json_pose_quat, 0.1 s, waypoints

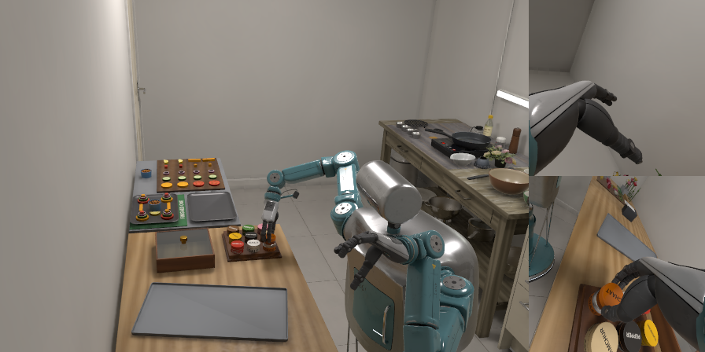R 225 -552 80, 0 0 -100, 71 70 0, 44, tips 15 18 124, 23 77 125, 6 78 125. L 455 260 468, 88 9 -46, -45 -8 -89, 96, tips 15 12 123, 21 -106 124, 4 -106 125. Base. Camera 1036 1012 1059, -41 -83 -38, -90 44 3
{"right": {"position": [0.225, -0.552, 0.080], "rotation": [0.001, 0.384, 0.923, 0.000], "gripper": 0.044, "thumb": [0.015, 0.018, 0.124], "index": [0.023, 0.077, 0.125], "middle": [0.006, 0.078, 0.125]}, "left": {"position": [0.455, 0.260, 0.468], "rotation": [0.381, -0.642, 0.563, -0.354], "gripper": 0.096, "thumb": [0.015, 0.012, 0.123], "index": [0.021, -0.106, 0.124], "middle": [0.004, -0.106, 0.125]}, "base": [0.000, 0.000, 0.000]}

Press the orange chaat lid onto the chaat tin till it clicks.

{"right": {"position": [0.222, -0.554, 0.068], "rotation": [0.018, 0.383, 0.922, 0.045], "gripper": 0.028, "thumb": [0.019, 0.058, 0.110], "index": [0.022, 0.056, 0.121], "middle": [0.005, 0.057, 0.119]}, "left": {"position": [0.454, 0.259, 0.469], "rotation": [0.380, -0.643, 0.561, -0.358]}}
